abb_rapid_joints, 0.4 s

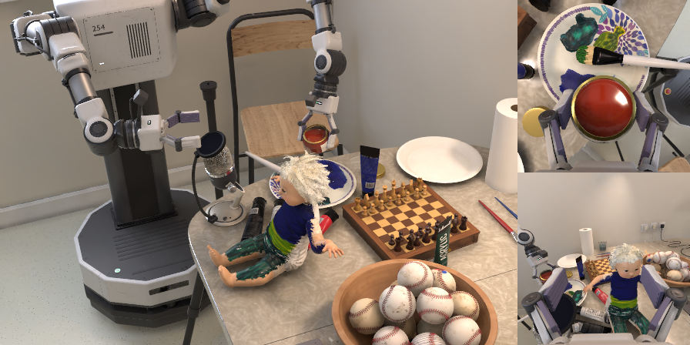R joints 114 -10 53 105 -72 59, 764 66 352, 24 97 0, 97 -24 -1, 96. L joints 137 44 100 -14 -25 109, 558 429 106, 27 -31 -91, -76 -65 0, 76. Torso joints 597. Camera 2116 -223 1171, -79 24 -57, 33 94 -5
T_ROB_R: MoveAbsJ [114.0,-9.9,52.7,105.1,-71.7,59.5], vmax, fine, tool0;
T_ROB_R: g_MoveTo 96.0;
T_ROB_L: MoveAbsJ [136.8,44.3,99.7,-14.4,-25.0,108.9], vmax, fine, tool0;
T_ROB_L: g_MoveTo 76.0;
Set_torso [596.9];

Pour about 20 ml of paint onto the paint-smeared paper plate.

T_ROB_R: MoveAbsJ [114.0,-9.8,52.8,105.1,-71.8,59.4], vmax, fine, tool0;
T_ROB_L: MoveAbsJ [131.0,40.5,96.1,-23.1,-27.5,115.8], vmax, fine, tool0;
T_ROB_L: g_MoveTo 66.2;
